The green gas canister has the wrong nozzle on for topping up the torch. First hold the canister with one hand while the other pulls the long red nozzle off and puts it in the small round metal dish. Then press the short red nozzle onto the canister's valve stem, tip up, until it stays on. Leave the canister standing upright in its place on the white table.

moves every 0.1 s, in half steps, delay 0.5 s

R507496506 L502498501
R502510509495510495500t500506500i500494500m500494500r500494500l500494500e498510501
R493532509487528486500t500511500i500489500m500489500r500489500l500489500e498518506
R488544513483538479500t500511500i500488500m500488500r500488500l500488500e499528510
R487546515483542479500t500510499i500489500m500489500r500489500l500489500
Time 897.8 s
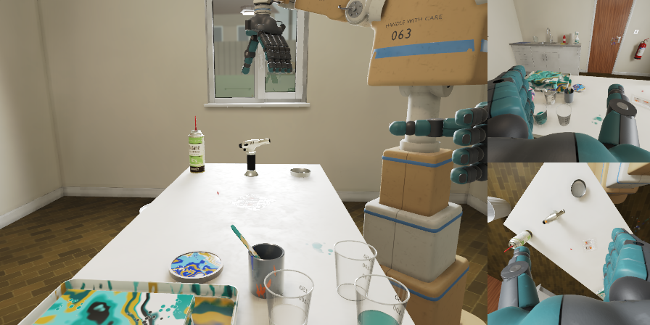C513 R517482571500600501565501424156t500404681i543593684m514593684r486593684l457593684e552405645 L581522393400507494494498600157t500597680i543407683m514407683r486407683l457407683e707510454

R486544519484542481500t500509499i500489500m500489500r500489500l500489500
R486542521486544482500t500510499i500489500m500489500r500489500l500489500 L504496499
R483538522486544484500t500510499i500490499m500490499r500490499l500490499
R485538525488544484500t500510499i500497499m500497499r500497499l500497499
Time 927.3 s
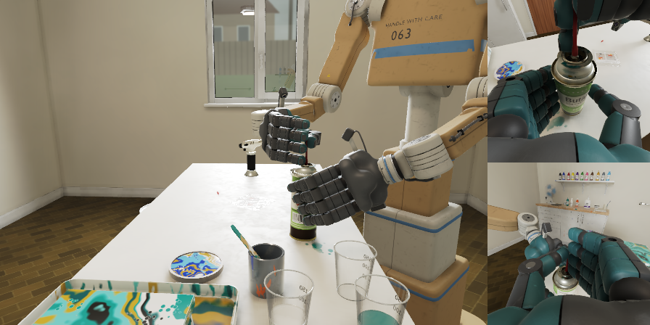C513 R535532447531507405405494468000t500488679i543510683m514510683r486510683l457510683e575511565 L540566442422546542548500588059t500552680i543468683m514468683r486468683l457468683e655507460

hold
R502496501
R502494501
R502492501
hold
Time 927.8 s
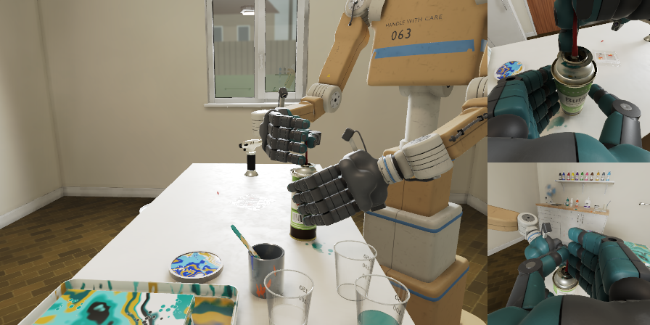C513 R535532447531507405405493468000t500488679i543509683m514510683r486510683l457509683e575511565 L540566442422547542548500588059t500552680i543468683m514468683r486468683l457468683e655507460

R504490501
hold
hold
hold
hold
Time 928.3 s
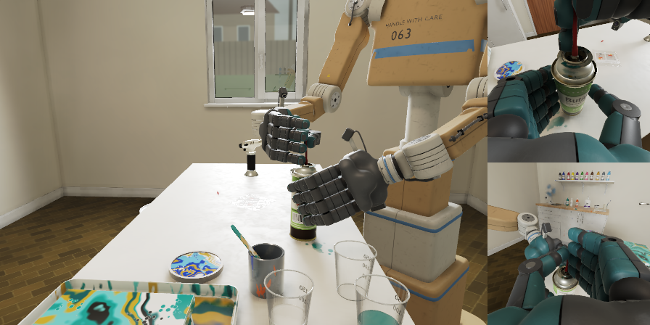C513 R535532447531507405405494468000t500488679i543509683m514509683r486509683l457509683e575511565 L540566442422546542548500588059t500552680i543468683m514468683r486468683l457468683e655507460

hold
Rt500515493i500494497m500494497r500493497l500494497
Rt500511495i500495498m500495498r500495498l500495498
Rt500508497i500497499m500497499r500497499l500497499
Rt500505498i500498499m500498499r500498499l500498499
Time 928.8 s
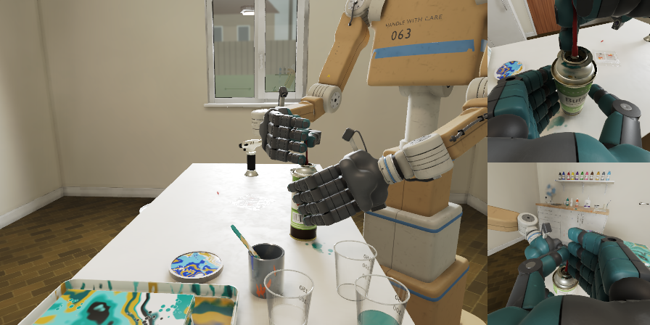C513 R535532447531507405405494468000t500489678i543509683m514509683r486509683l457509683e575511565 L540566442422546542548500588059t500552680i543468683m514468683r486468683l457468683e655507460

Rt500504499i500499499m500499499r500499499l500499499
R502498501t500501500i500501500m500501500r500501500l500501500
Rt500494503i500504501m500504501r500504501l500504501
Rt500490503i500507501m500507501r500507501l500507501
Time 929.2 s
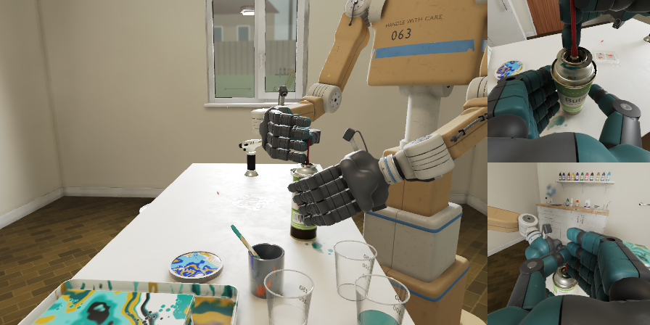C513 R535531447531507405405494468000t500493676i543507682m514507682r486507682l457507682e575511565 L540566441422546542548500588059t500552680i543468683m514468683r486468683l457468683e655507460

Rt500488504
Rt500488503
Rt500490503
Rt500492502
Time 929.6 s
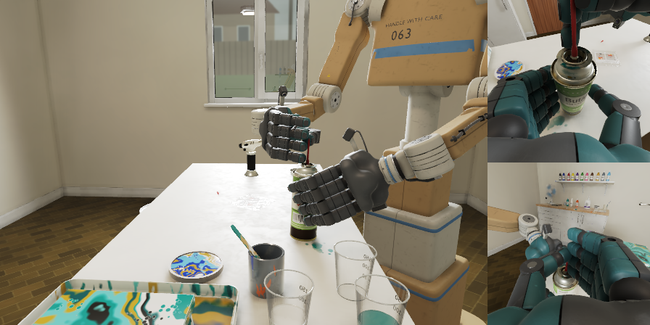C513 R535531447531507405405494468000t500492677i543509682m514509682r486509682l457509682e575511565 L540566441422546542548500588059t500552680i543468683m514468683r486468683l457468683e655507460

Rt500498500
Rt500502500
Rt500503499
Lt500483498m500507499r500507499
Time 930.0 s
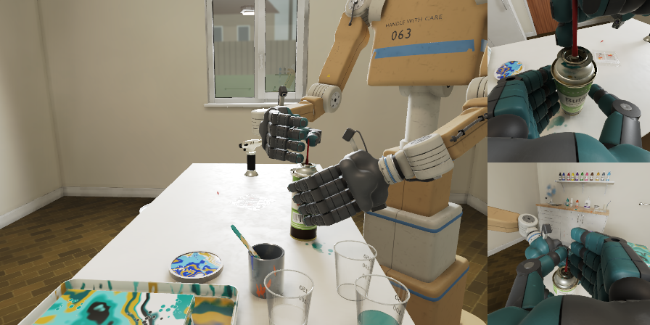C513 R535531447531507405405494468006t500483680i543515683m514515683r486515683l457515683e575511565 L540566442422546542548500588059t500552680i543468683m514468683r486468683l457468683e655507460

hold
R504498501
R504502499
R505502497
hold
R502498501
R502498501
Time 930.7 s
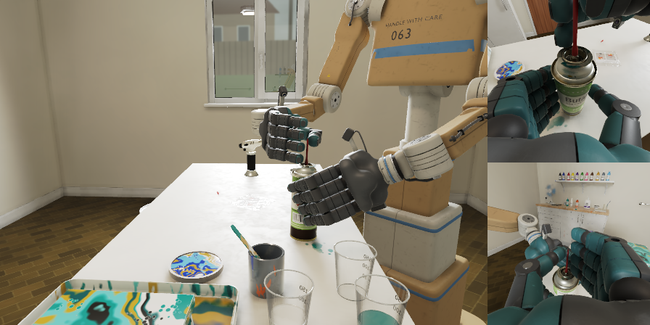C513 R535531447531507405405494468009t500481680i543515683m514515683r486515683l457515683e575511565 L540566442422547542548500588059t500552680i543468683m514467683r486468683l457468683e655507460

hold
hold
hold
R504496501t500505500i500495500m500495500r500495500l500495500
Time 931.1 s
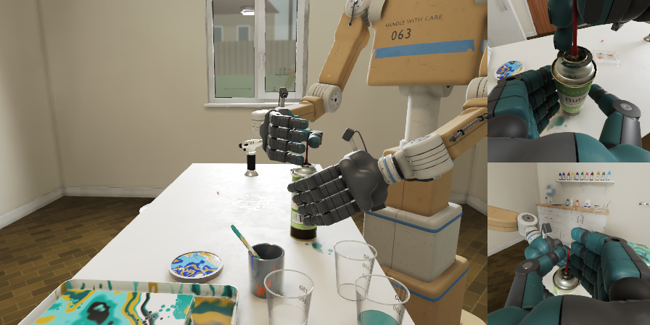C513 R535532446531507405405494468008t500481680i543515683m514515683r486515683l457515683e575511565 L540566442422547542548500588059t500552680i543468683m514467683r486468683l457468683e655507460

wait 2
R503496503t500501500i500495500m500495500r500495500l500495500
Rt500506497i500498499m500498499r500498499l500498499
Rt500512494i500496498m500496498r500496498l500496498
Rt500519490i500494496m500494496r500494496l500494496
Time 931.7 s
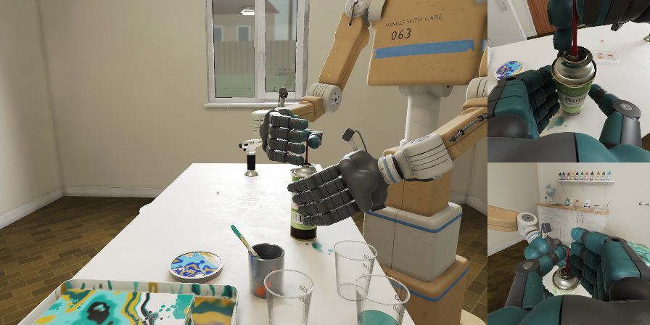C513 R535532446531507405405494468007t500481680i543515683m514515683r486515683l457515683e575510565 L540566442422547542548500588059t500552680i543468683m514467683r486468683l457468683e655507460

Rt500521489i500492496m500492496r500492496l500492496
Rt500521489i500491496m500491496r500491496l500491496
R504496501t500520490
Rm500490496r500490496
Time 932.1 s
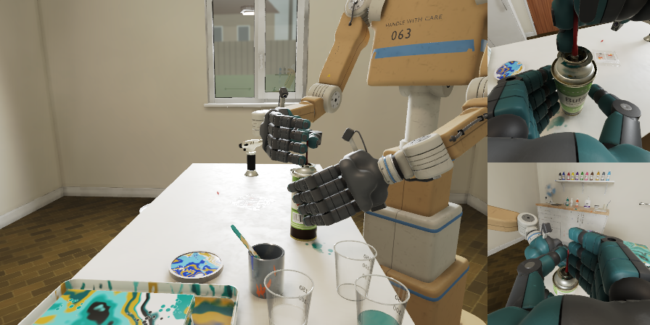C513 R535532447531507405405494468000t500484680i543510684m514510684r486510684l457510684e575511565 L540566442422547542548500588059t500552680i543468683m514468683r486468683l457468683e655507460

Rl500490496
hold
hold
R504496501499500502500
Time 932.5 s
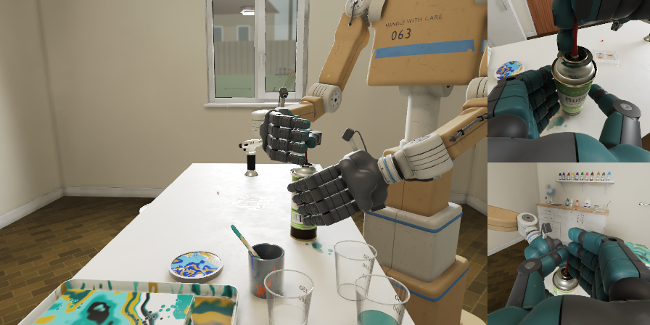C513 R535532446531507405405493468000t500488678i543510683m514510683r486510683l457510683e575511565 L540566442422547542548500588059t500552680i543468683m514468683r486468683l457468683e655507460

R502496501499500504500
R502494501
Rt500518491
hold
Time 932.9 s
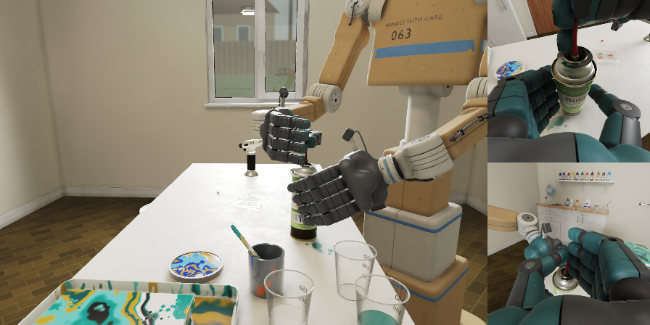C513 R535532446531507405405493468000t500488678i543510683m514510683r486510683l457510683e575511565 L540566442422547542548500588059t500552680i543468683m514468683r486468683l457468683e655507460

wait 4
R504494501501500502500
R506494502500500506500
R508494500502500507500
R508494500503500505500
R506494502501500502500
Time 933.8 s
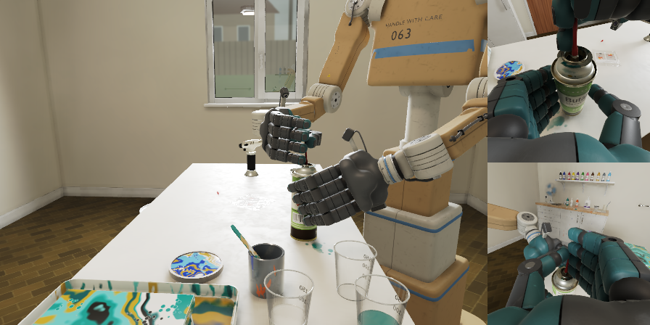C513 R535532446531507405406491468000t500488678i543509683m514509683r486509683l457509683e576511565 L540566442422547542548500588059t500552680i543468683m514468683r486468683l457468683e655507460

hold
Rt500517492m500490495r500490495l500492496
hold
hold
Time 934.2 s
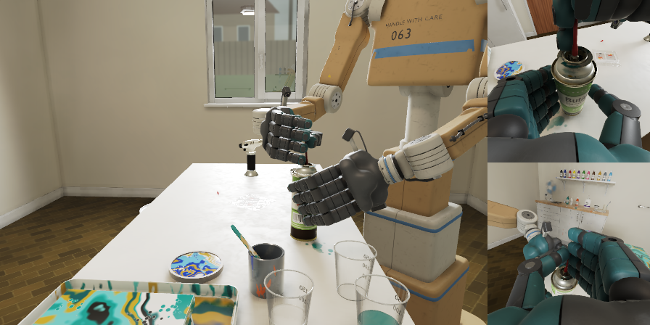C513 R536532446531509405406488468000t500488678i543509683m514509683r486509683l457509683e576511565 L540566442422547542548500588059t500552680i543468683m514468683r486468683l457468683e655507460

R502496501t500509497i500496499m500495498r500495498l500496499
Rt500501500i500500501m500500501r500500501l500500501
Rt500499500i500501500m500501500r500501500l500501500
R503498503t500499500i500502500m500502500r500502500l500502500
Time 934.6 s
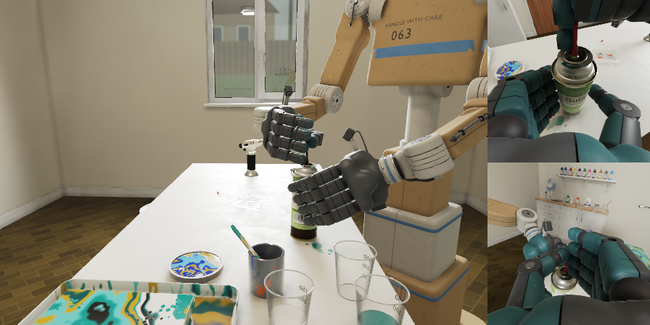C513 R536532446531510405406487468000t500489678i543509683m514509683r486509683l457509683e577511565 L540566442422546542548500588059t500552680i543468683m514468683r486468683l457468683e656507460

R501498504494498492500t500499499i500501499m500501499r500501499l500501499
R498500506489498487500
R497502503
hold
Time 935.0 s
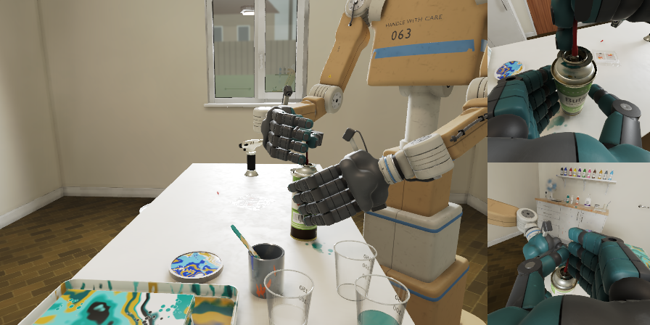C513 R536532446531510405406487468000t500487678i543510683m514510683r486510683l457510683e577511565 L540566442422546542548500588059t500552680i543468683m514468683r486468683l457468683e656507460

hold
hold
hold
hold
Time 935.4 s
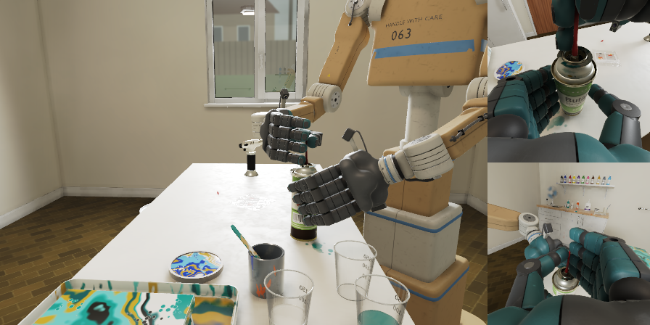C513 R536532447532504405406491468000t500486678i543512683m514512683r486512683l457512683e575510565 L540566442422547542548500588059t500552680i543468683m514468683r486468683l457468683e655507460

hold
Rt500499500i500501500m500502500r500502500l500501500
Rl500502500
R502498501t500498500i500501500
Rt500499500
hold
Rt500501500
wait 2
R503496505496500499500t500501500
